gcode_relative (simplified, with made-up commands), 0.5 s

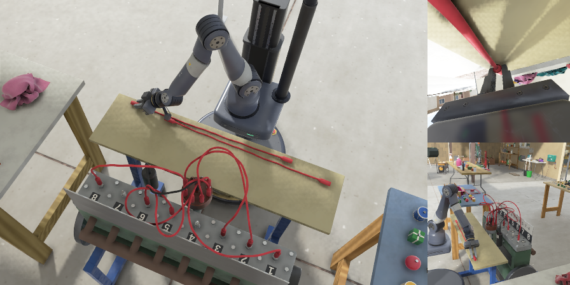R 283 -409 17, -1 -77 -64, 100 0 0, 16. Base. Camera 1100 217 1419, -47 -15 -87, -37 93 4

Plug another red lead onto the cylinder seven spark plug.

G91 G1 X14.3 Y5.0 Z45.2 A3.3 B-0.3 C-3.8 S0.0
